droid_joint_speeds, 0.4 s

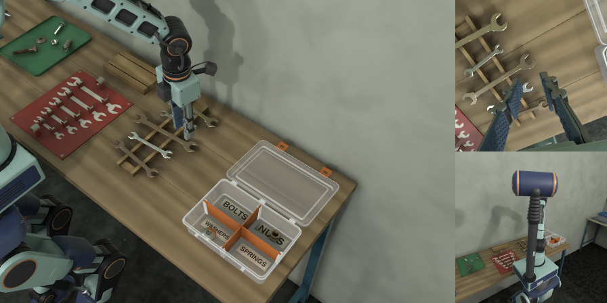R joints 40 27 7 109 -5 44 -18, 414 -261 922, 0 0 -100, -22 -98 0, 34. Torso joints 348. Base. Camera -140 -866 1851, 48 40 -79, 64 -77 0

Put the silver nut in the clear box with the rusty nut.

[-0.49, -0.16, 0.01, 0.27, -0.01, -0.10, 0.68, 0.75, 0.000, 0.000, 0.000, 0.000]
